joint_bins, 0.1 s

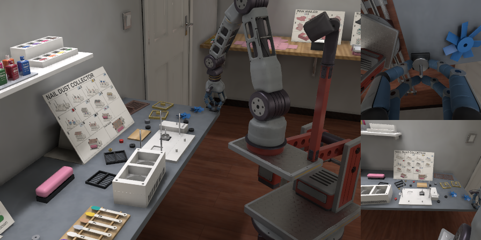R joints 95 16 132 -18 28 -15, 244 -403 805, -15 -7 -99, 43 -90 0, 28, tips 18 -22 146, 18 22 147, -18 8 142, -18 -8 142. Torso joints 276. Base. Camera 1489 954 1530, -55 -73 -40, -80 60 0

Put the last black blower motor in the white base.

122 120 129 131 136 128 27 128 128 128 128 128 128 128 128 128 128 128 128 128 128 128 128
